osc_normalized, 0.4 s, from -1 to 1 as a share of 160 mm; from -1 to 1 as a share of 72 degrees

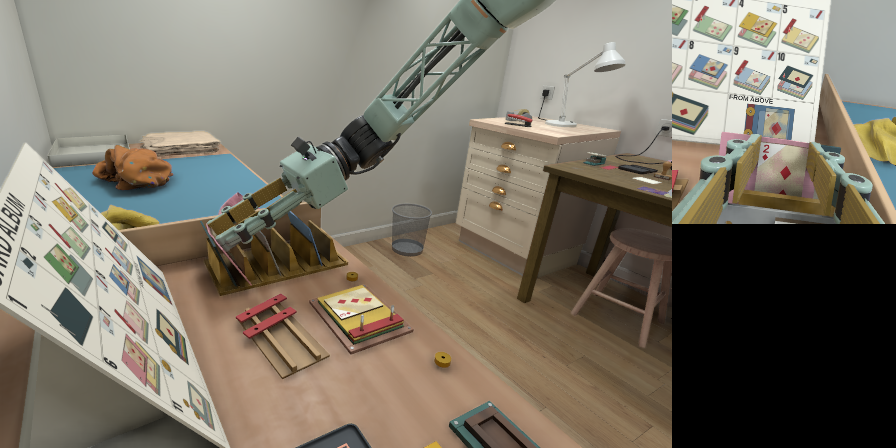R 778 -856 903, 90 0 -44, 0 -100 0, 59. Base. Camera 927 -168 1218, -45 -80 -40, -88 48 3

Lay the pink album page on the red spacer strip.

[0.062, 0.005, 0.436, 0.001, -0.002, -0.001, 0.33, 0.000, 0.000, 0.000]
